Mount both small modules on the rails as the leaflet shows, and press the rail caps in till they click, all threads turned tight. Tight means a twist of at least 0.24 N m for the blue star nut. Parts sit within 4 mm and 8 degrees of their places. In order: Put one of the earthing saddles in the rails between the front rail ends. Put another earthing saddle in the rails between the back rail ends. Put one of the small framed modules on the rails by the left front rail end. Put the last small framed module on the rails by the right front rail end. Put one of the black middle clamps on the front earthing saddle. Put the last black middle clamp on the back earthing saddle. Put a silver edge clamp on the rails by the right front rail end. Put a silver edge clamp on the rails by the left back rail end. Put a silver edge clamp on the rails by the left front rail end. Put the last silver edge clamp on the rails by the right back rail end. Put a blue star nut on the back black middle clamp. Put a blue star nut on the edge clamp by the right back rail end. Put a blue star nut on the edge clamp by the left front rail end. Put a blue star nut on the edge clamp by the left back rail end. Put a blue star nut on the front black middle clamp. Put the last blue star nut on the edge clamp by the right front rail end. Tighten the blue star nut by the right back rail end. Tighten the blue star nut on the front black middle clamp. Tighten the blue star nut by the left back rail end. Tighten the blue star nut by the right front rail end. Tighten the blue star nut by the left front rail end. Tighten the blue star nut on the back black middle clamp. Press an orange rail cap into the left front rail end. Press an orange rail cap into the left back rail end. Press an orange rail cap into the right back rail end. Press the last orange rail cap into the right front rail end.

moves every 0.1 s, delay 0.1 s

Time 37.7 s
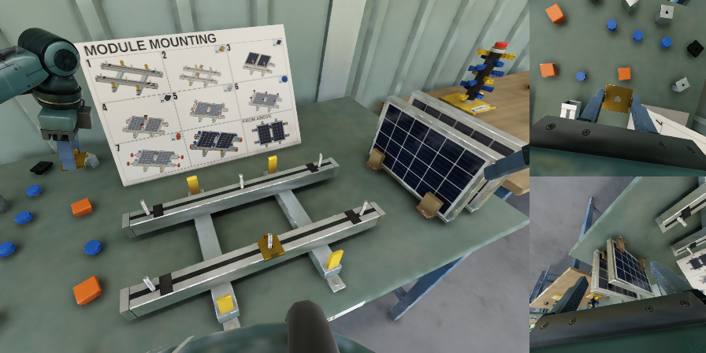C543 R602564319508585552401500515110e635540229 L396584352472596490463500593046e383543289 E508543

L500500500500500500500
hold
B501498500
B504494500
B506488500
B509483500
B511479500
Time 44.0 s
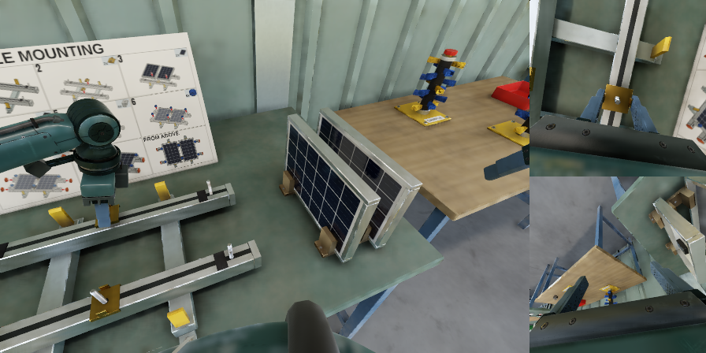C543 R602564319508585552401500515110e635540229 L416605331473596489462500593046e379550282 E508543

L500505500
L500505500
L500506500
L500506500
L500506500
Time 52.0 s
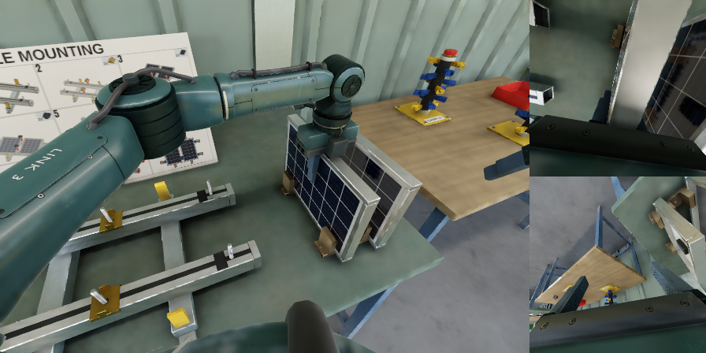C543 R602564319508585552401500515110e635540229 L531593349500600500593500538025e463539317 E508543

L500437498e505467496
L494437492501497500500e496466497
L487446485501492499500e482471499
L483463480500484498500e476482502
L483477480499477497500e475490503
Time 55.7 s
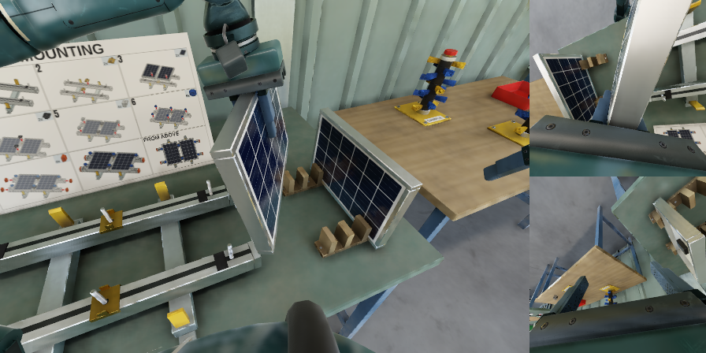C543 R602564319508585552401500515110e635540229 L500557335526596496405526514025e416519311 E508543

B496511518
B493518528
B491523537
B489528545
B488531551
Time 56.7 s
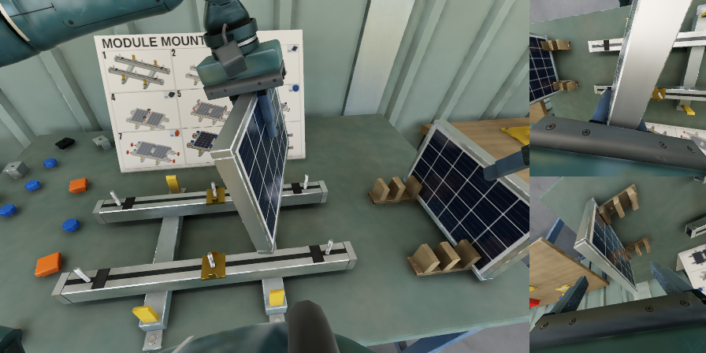C543 R602564319508585552401500515110e635540229 L500557335526596496405526514025e416519311 E508543

B487532554
B488529548
B490525541
B492520533
B495515525
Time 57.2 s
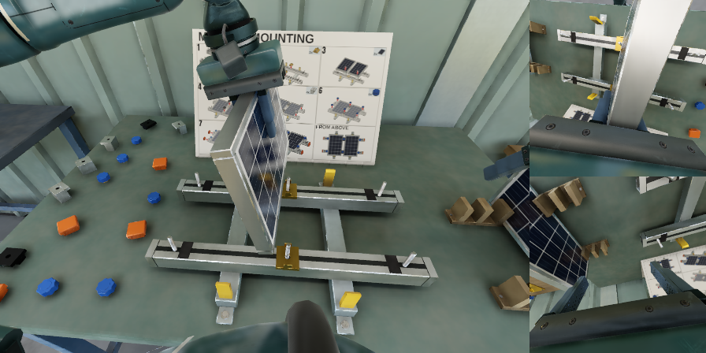C543 R602564319508585552401500515110e636540229 L500557335526596496405526514025e417519311 E508543

B497509515
hold
hold
hold
hold
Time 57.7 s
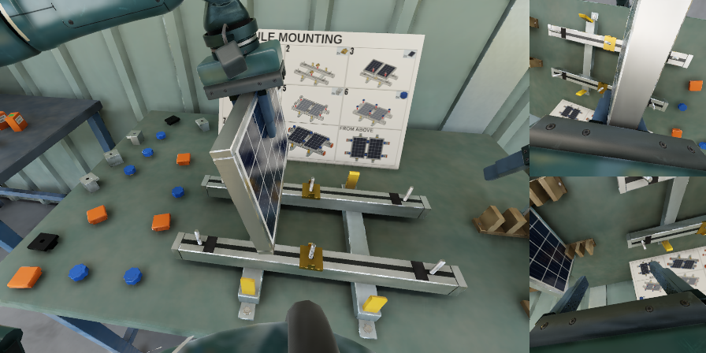C543 R602564319508585552401500515110e635540229 L500557335526596496405526514025e416519311 E508543

hold
hold
hold
L497501501500499495500
L494506502499499490500
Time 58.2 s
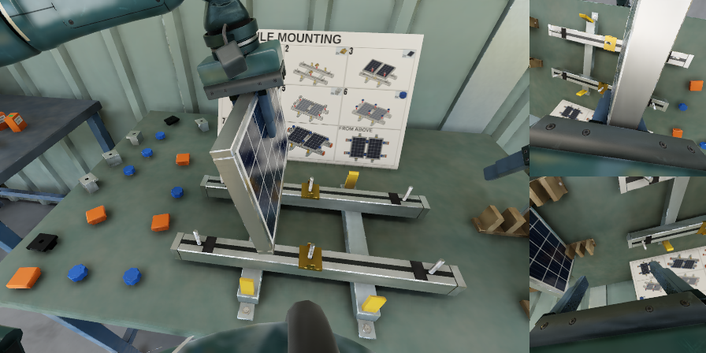C543 R602564319508585552401500515110e635540229 L500557335526597496405526514025e416519311 E508543

L497513501497499483500
L505517499496500478500
L506521498496500475500
L502521499497500474500
L495522500496500474500
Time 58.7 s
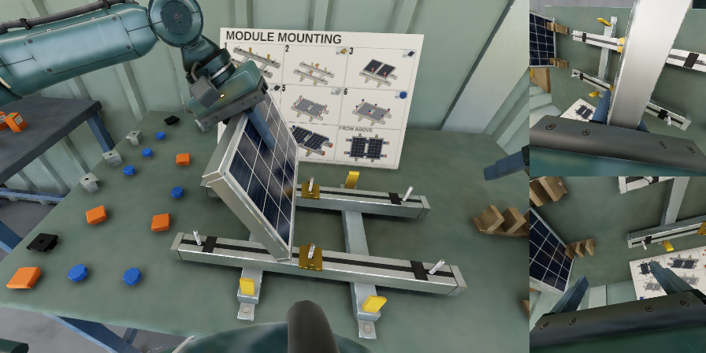C543 R602564319508585552401500515110e635540229 L500565335554584492417555512025e403533307 E508543

L490523500496500474500
L488524500496500474500e475535475
L487523501496499474500
L489523502496499474500
L492523500496500475500
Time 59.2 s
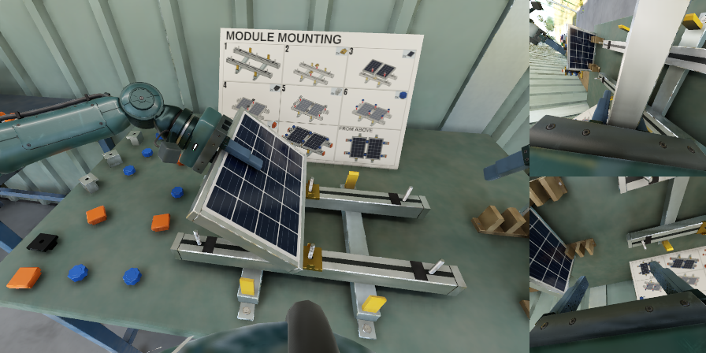C543 R602564319508585552401500515110e635540229 L496578336586549488451587507025e390553295 E508543

L496522500496500475500e502544483
L498520499497500475500e509550483
L498516499497499479500e512546483
L499510499498499484500e512535486
L500504500499500491500
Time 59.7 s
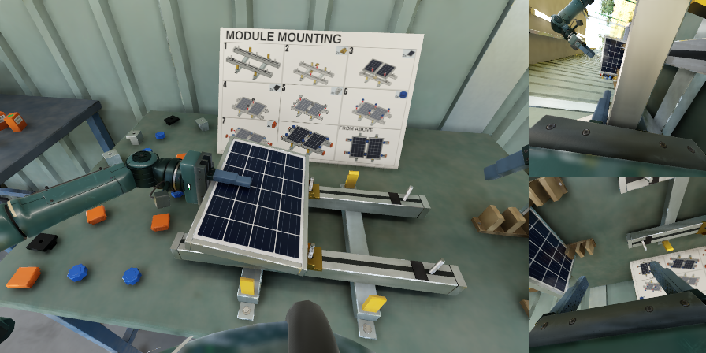C543 R602564319508585552401500515110e635540229 L493590336599508487492600501025e391576286 E508543

hold
hold
hold
hold
L500499498
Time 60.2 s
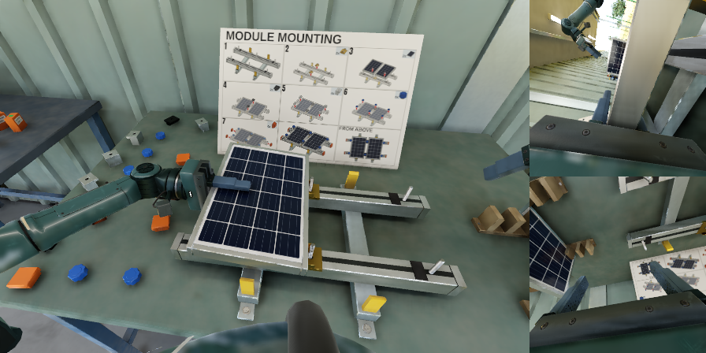C543 R602564319508585552401500515110e635540229 L493592336599501487499600500025e393580284 E508543

L500501497e501507495
L500502497e503510494
L500503498e504509495
L500504500e504508496
L500505500e504508497
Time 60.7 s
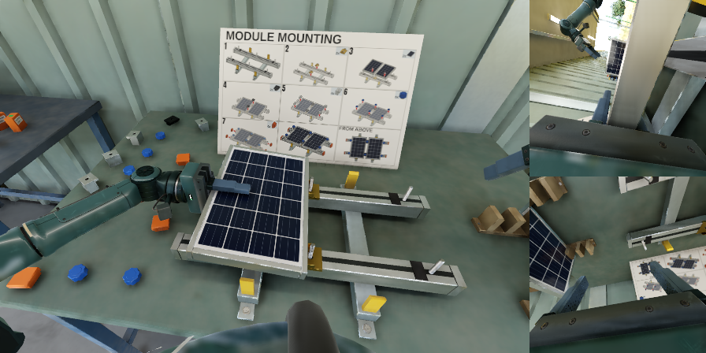C543 R602564319508585552401500515110e635540229 L493593335599501487499600500025e394583283 E508543

L501503500e504508497
L501503499500500498500e504508496
L500503499e505508496
L500504499e505508496
L500504500e505508496
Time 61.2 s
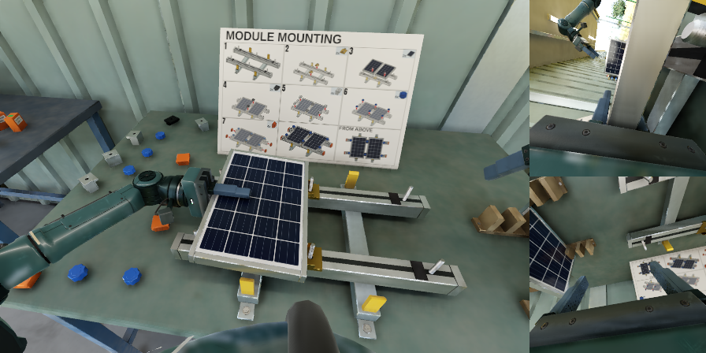C543 R602564319508585552401500515110e635540229 L493596335599501487499600500025e396587281 E508543

L501505500e505508497
L501503500500500498500e504506498
L501503499e503504498
L500504499
L500504500
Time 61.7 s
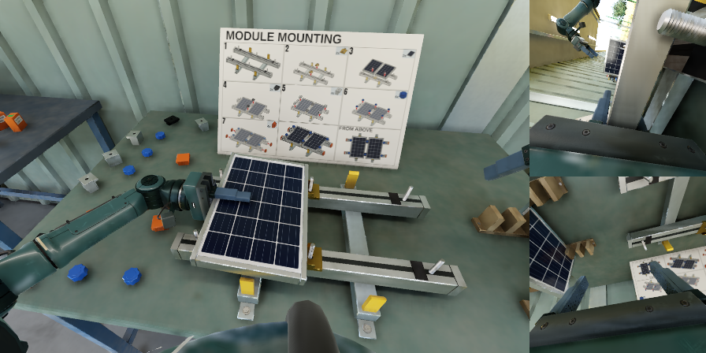C543 R602564319508585552401500515110e635540229 L493599335599500487500600500025e398590280 E508543

L500504500
L500503499
L500504499
L500504499
L501506499
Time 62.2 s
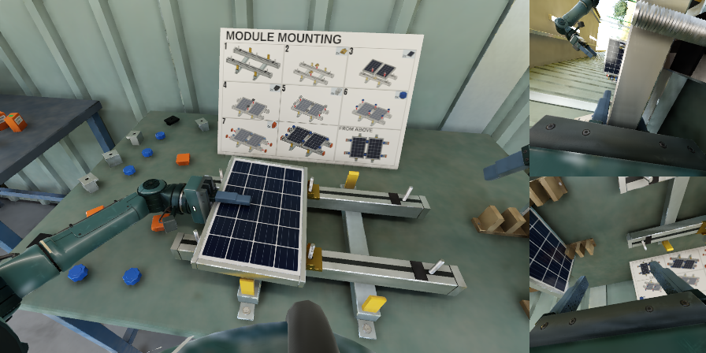C543 R602564319508585552401500515110e635540229 L493602335599499487501600500025e399591280 E508543

L501506499
L501506499
L500506500
L500507500
L500506500
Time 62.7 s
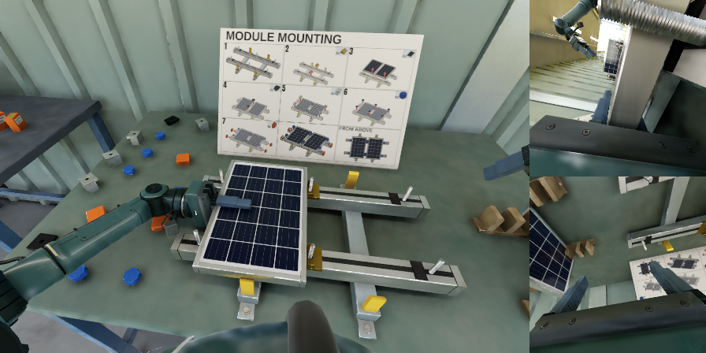C543 R602564319508585552401500515110e635540229 L493605335599498486502600500025e400592279 E508543

hold
hold
L500501500
L499500500
hold
hold
L499501500
L499502500
hold
L498503500
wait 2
L498501500
L498500500
L497499500
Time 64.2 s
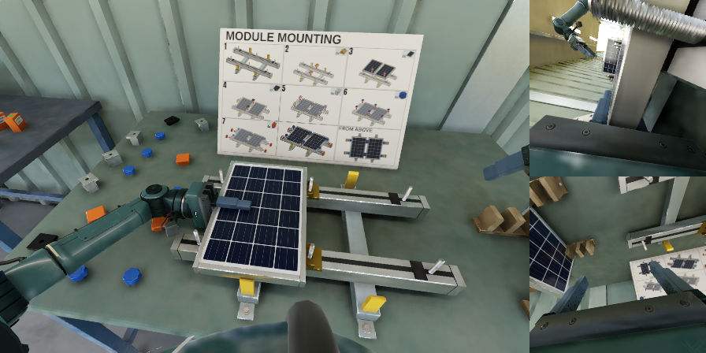C543 R602564319508585552401500515110e635540229 L493605335599499486501600500025e400592279 E508543

L497500500
L498501500
L499502500
hold
hold
L499501500
L499500500
L500499500
hold
L500501500
L500502500
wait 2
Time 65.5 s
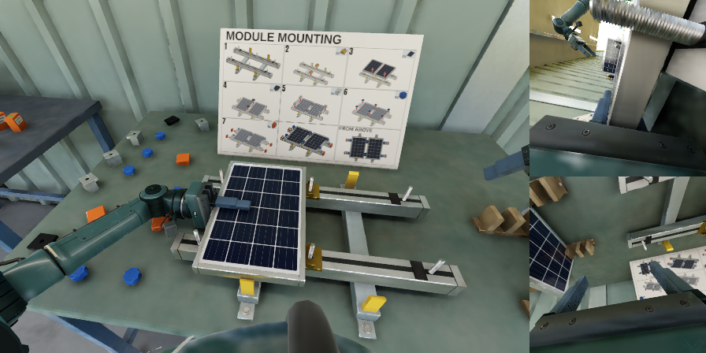C543 R602564319508585552401500515110e635540229 L492605335599499487501600500025e400592279 E508543

L500499500500500499500
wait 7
L500500500500500500535
hold
hold
hold
hold
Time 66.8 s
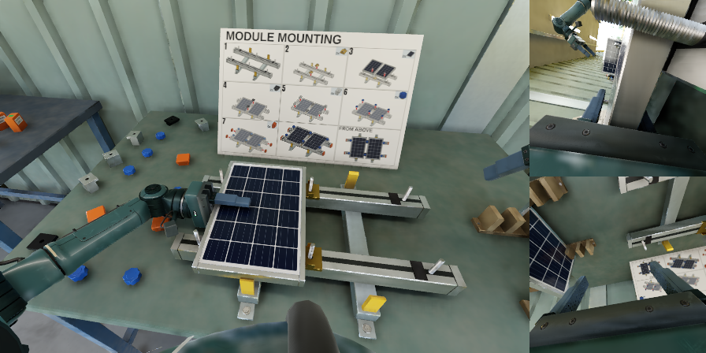C543 R602564319508585552401500515110e635540229 L492605336599499487501600500048e400592279 E508543

hold
L497501500500500502500
L488504502501500509500
L477506504502500517500
L467505505503500522500
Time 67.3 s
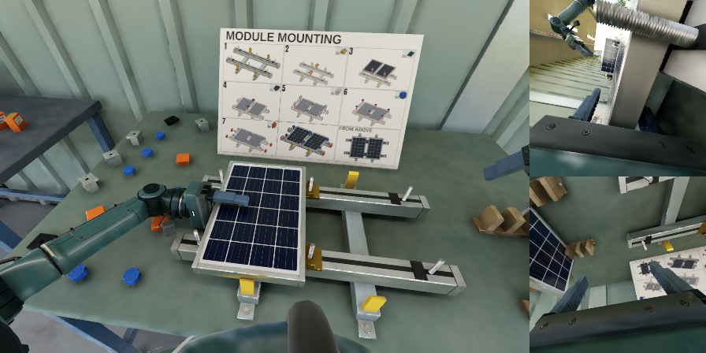C543 R602564319508585552401500515110e635540229 L490606336599504487496600500060e398591279 E508543

L463500505504500524500
L462493505504500523500
L466486505503500522500
L472473504502501522500
L479461503503501523500
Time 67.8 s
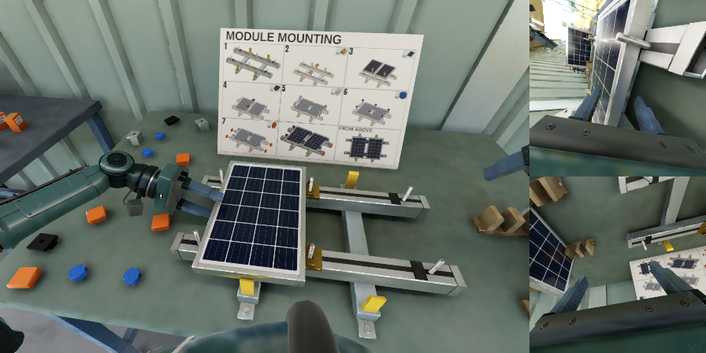C543 R602564319508585552401500515110e635540229 L473604338589543489457590506060e386574280 E508543

L483453503503500524500
L485453503503500522500
L488461502502500518500e502476514
L492473501501500512500
L496487501501500506500
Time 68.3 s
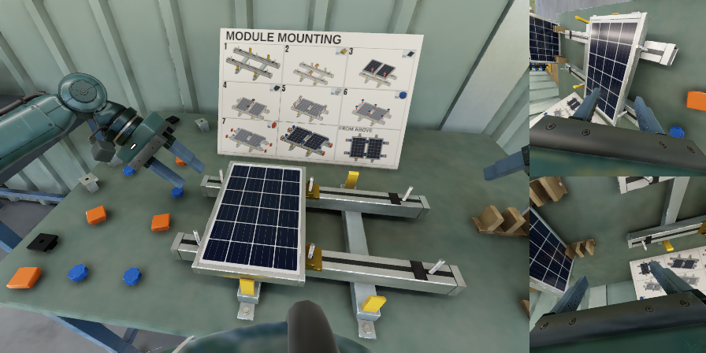C543 R602564319508585552401500515110e635540229 L464583339566575492426566510060e383558286 E508543

hold
L500500500
hold
R503500500500500500460 L498499500500500500500
R513499500500500500460 L489495501502500502500
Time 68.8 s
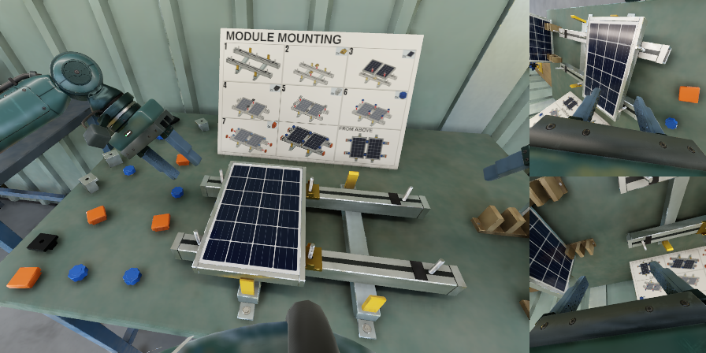C543 R602564319508585552401500514109e635540229 L462580339562578492422562511060e383556287 E508543

R526498499498500500460 L479490502505499506500
R541495497494500501464 L469486503512496512500
R552494496489500502500 L463484505519494518500
R558495494484500503500 L462484507523494522500
R558497492481500503500 L463484507524493523500
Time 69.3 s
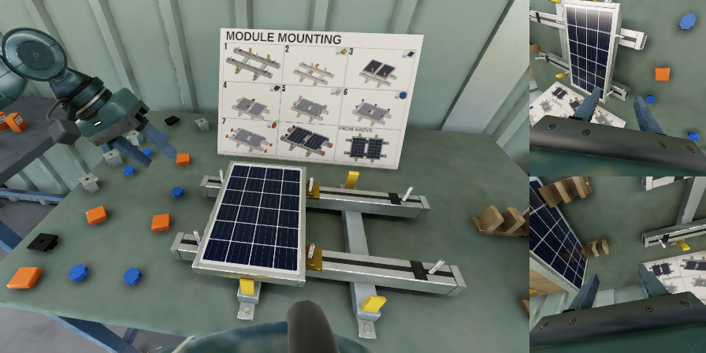C543 R621562318506591542401500514064e635540226 L448574341545589513411542516060e378551281 E508543

R559499490479500502500 L463484507524493523500
R558501489479500502500 L464483506522494520500
R556503489481501502500 L470485504516496515500
R551506490484501502500 L478489503510497510500
R539508492489500501500e495493522 L488494502505498505500
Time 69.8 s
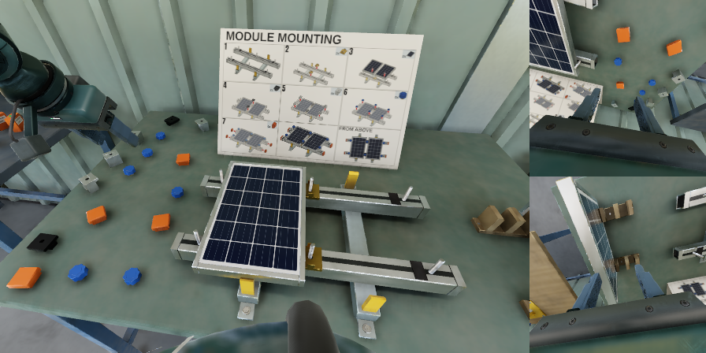C543 R651563313500600509401499514060e634540240 L431566344511587549401504515060e373544271 E508543

R525508495493500500500
R512504498
R504502500
hold
R500500500500500499500
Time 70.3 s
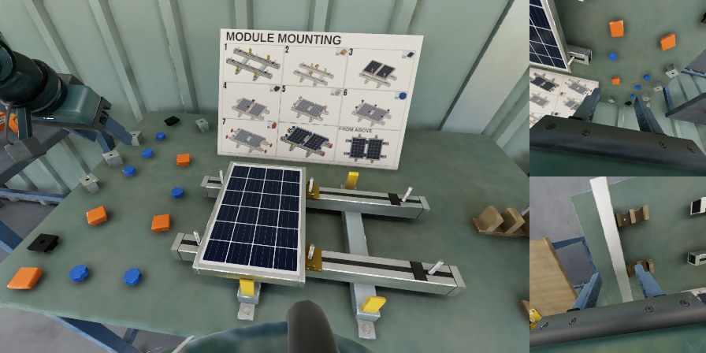C543 R660566311499600500401499514060e632538247 L429565344508585551401501514060e372543269 E508543

hold
hold
R499512500
R497525500
R498533500
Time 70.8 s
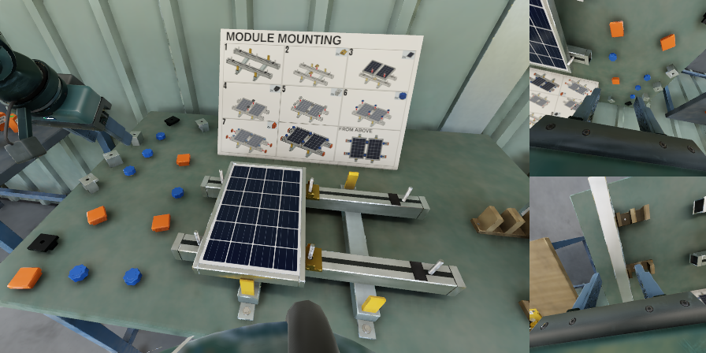C543 R660569311500600500401500514060e633539246 L429565344508586551401501514060e372543269 E508543

R499536500
R500538500
R500537500
R500532500
R500525500
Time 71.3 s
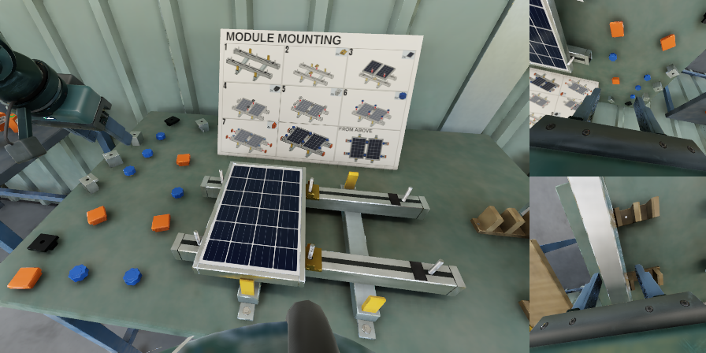C543 R659588311500600500401500514060e634544242 L429565344508586551401501514060e372543269 E508543

R500516500
R500507500
hold
hold
R500500500500500500460
R500500500500500500460
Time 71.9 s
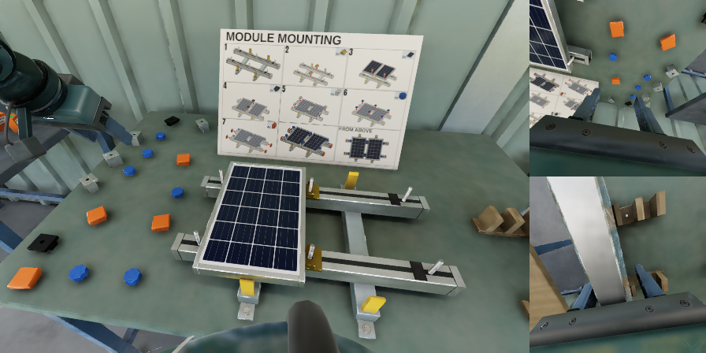C543 R659594311500600500401500515060e634546241 L429565344508586551401501514060e372543269 E508543

R500500500500500500460
R500500500500500500460
R500500500500500500460
hold
hold
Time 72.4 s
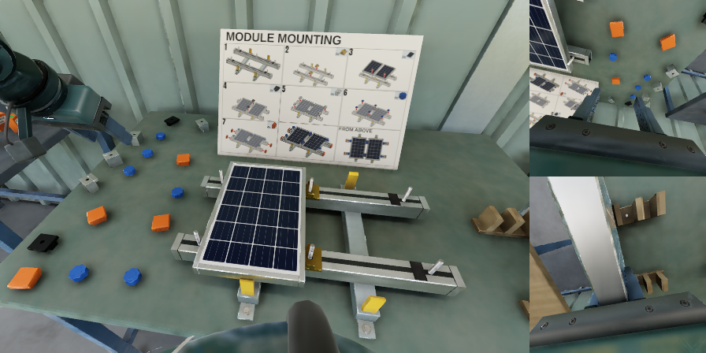C543 R659594311500600500401500515025e634546241 L429565344508586551401501514060e372543269 E508543

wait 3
R500486500
R500471500
R500450501
R497437501
R484439503e499484508 Le499500500
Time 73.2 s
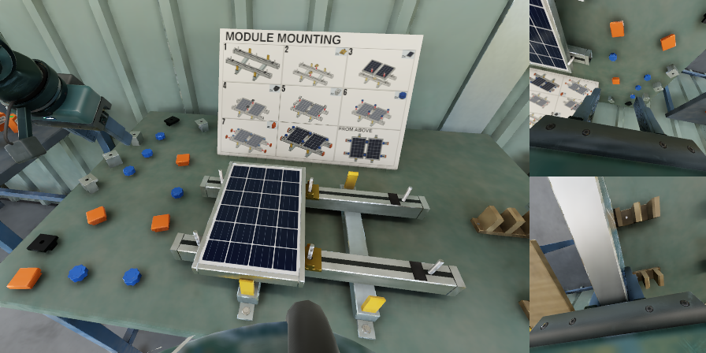C543 R659584311500600499401500514025e633544242 L429565344508586551401501514060e372543269 E508543

R468451506e498487506
R452467508501500501500e499493504
R441479509501500502500e499497504
R436488510501499504500e498499505
R434492510501499505500e497497508
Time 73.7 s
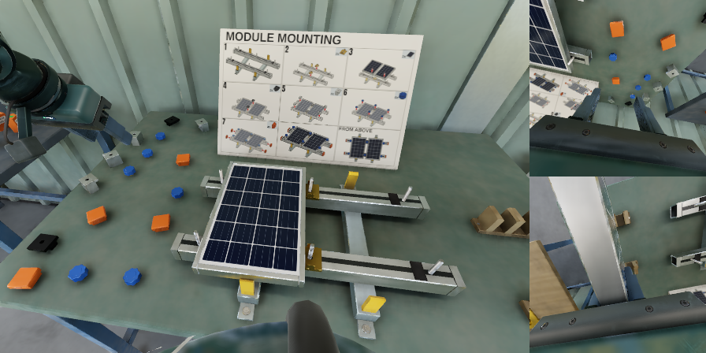C543 R641562314499600500401499515025e633539246 L429565344508586551401501514060e372543269 E508543

R433493510501499506500e497495510 Le500500501
R433493510501500506500e496495512
R433494511502500507500e495493514
R433496511502500507500e493494518
R433496511501499507500e490496524
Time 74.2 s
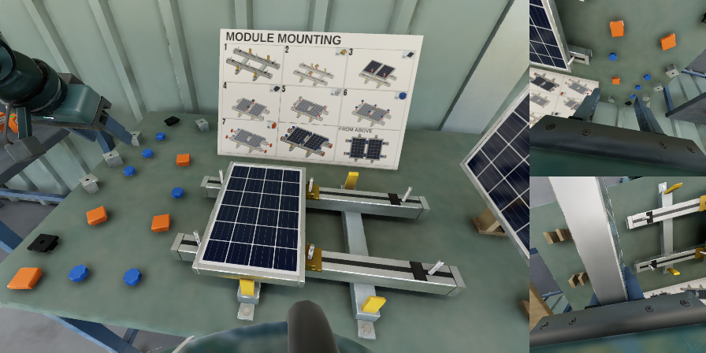C543 R607560319489599502402489515025e631537251 L429565344508585551401501514060e372543269 E508543

R433496512501499507500e488498527
R433496512501499507500e486497528
R433496512502500506500
R434495513501500505500
R437495513502500507500
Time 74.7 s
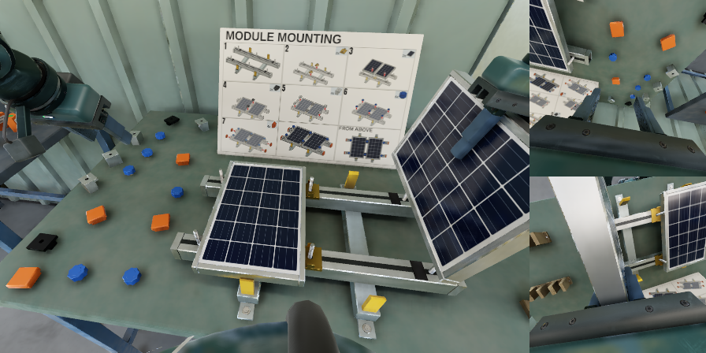C543 R573558324479598503403479514025e624534265 L429564344508586551401501514060e372543269 E508543

R451503510502499513500
R468512506503500520500
R483520502503500526500
R492523501504500528500
R500524500504500529500
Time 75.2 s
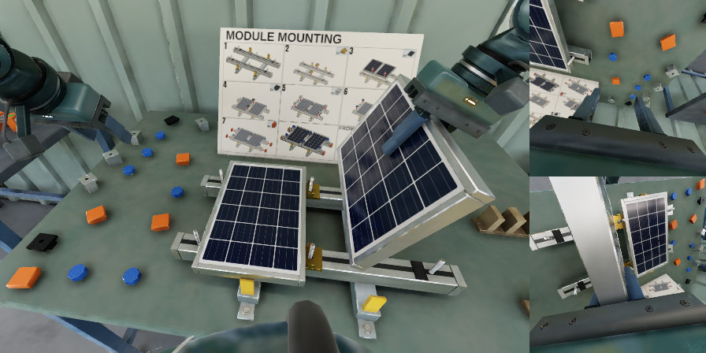C543 R551562328454589506412453512025e621541270 L429564344508586551401501514060e372543269 E508543

R506524499504501529500
R512525498504501529500
R515526498504501528500
R513525498504501528500
R509524498504501529500
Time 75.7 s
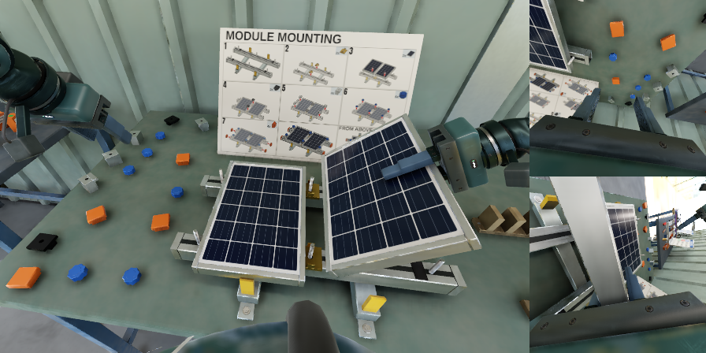C543 R555576328417554511446416507026e628557253 L429564344508586551401501514060e372543269 E508543

R506523499504501529500
R504522499503500527500
R502518499503500523500e485536497
R501513499503500518500e484533497
R500505499502501510500e489521498
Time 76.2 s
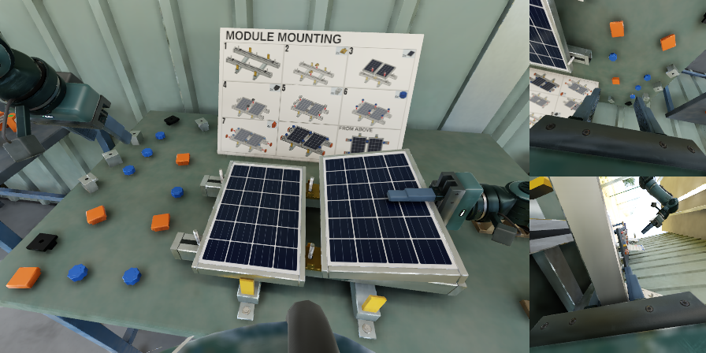C543 R559589327401509514491400501025e625574246 L429564344508586551401501514060e372543269 E508543

R499500500500500504500e495508500
Re499501501
hold
hold
R499499498501499501500
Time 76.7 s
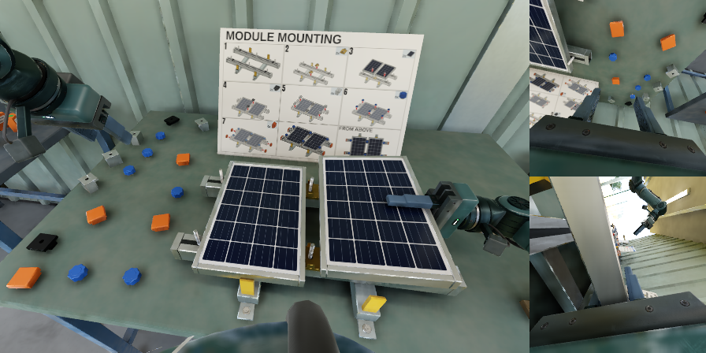C543 R559591328401501514499400501025e622579246 L429565344508586551401501514060e372543269 E508543

R498501497501498501500e496506501
R498503498e494509501
R499503500e494509500
R499503500e495508500
R499503500500500502500e495508500
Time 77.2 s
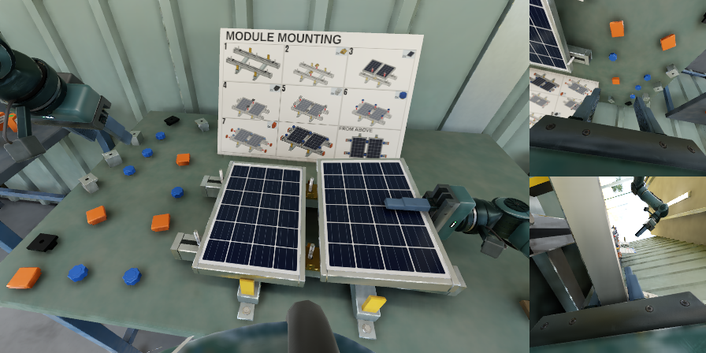C543 R558593327401502513498400500025e620581246 L429565344508586551401501514060e372543269 E508543

R499504499e495508500
R500503499501500502500e495508500
R500503500501500502500e496506500
R500504500e497504501
R499504500e497503500
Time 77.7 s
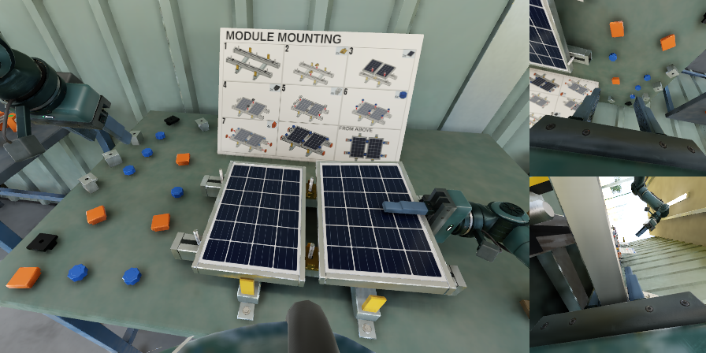C543 R558596327401501513499400500025e618585246 L429564344508586551401501514060e372543269 E508543

R499504499
R500504500
R500503500
R499503500
R499503499
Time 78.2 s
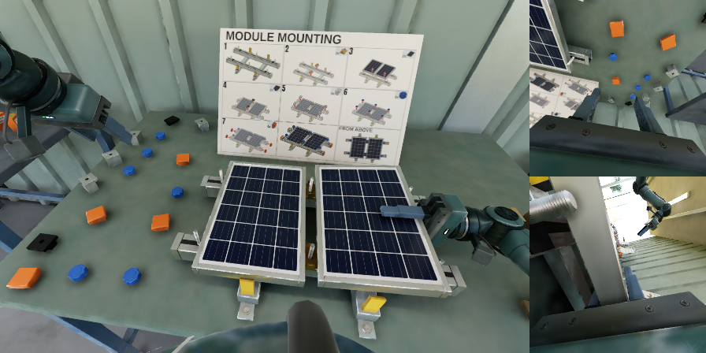C543 R558599327401501513499400500025e617586246 L429565344508586551401501514060e372543269 E508543

R500504499
R500504500
R500504500
R500503500
R499504499
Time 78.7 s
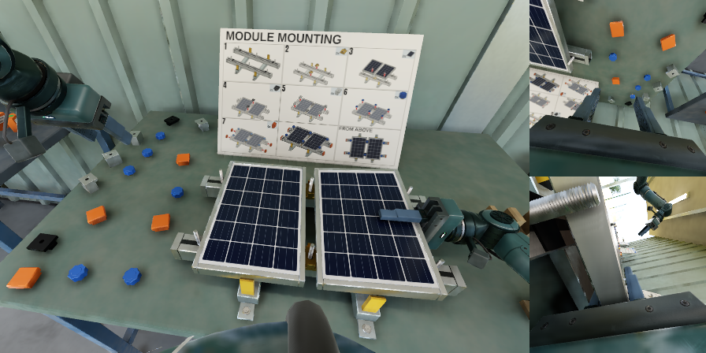C543 R558601327401500513500400500025e616587246 L429565344508586551401501514060e372543269 E508543

R499506499
R499506500
R500506500
R500506500
R500506500
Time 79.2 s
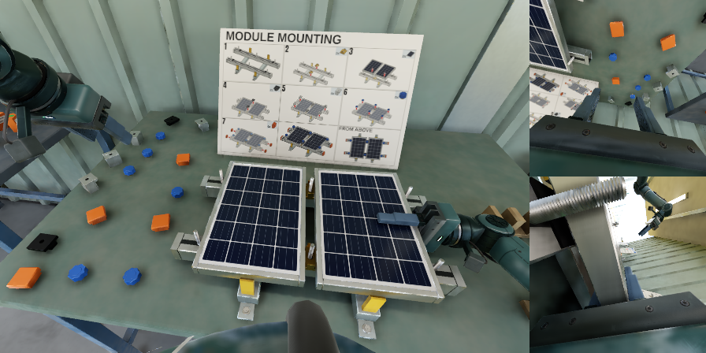C543 R558604327401499513501400500025e615589246 L429565344508586551401501514060e372543269 E508543

R499506500
R499506500500500498500
hold
hold
R500503500
R500501500 L500500500
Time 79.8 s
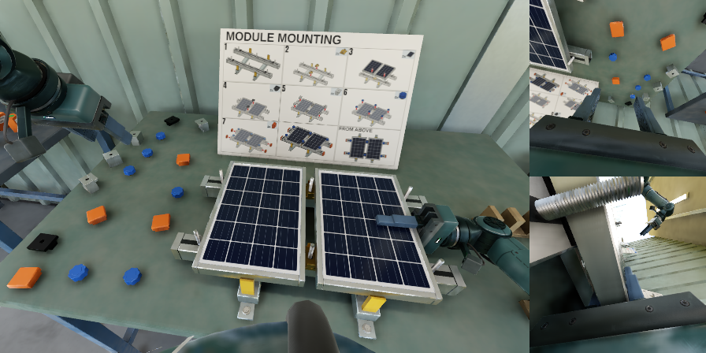C543 R558606327401499513501400500025e614589247 L429565344508585551401501514060e372543269 E508543

hold
R501501500
R501502500
R501504500
hold
hold
R500500500500500500500
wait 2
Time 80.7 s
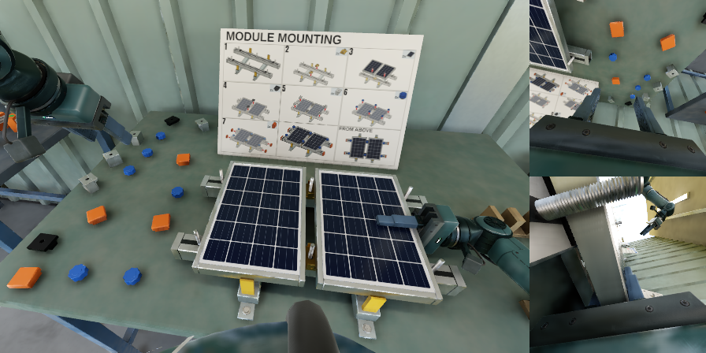C543 R558606327401500513500400500025e614589247 L429565344508586551401501514060e372543269 E508543

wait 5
R500500500500500500535
hold
hold
hold
hold
